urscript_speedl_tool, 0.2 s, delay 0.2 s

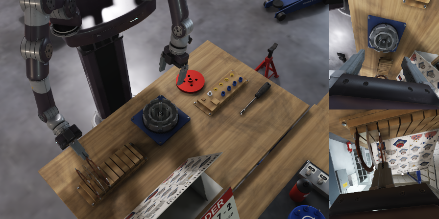R -337 1178 599, 65 38 -66, 72 -1 70, 2. L 3 1062 907, -19 96 -19, 71 0 -71, 94. Base. Camera 2173, -2 82 57, 100 2 0

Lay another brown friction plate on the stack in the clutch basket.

speedl(in_tool([-0.038, 0.175, -0.036, -0.36, 0.21, 0.65]), a=5) # right
rq_move(255) # right
speedl(in_tool([0.001, -0.001, -0.001, 0.00, 0.00, 0.00]), a=5) # left
rq_move(1) # left
set_base([0.000, 0.000, 0.00])
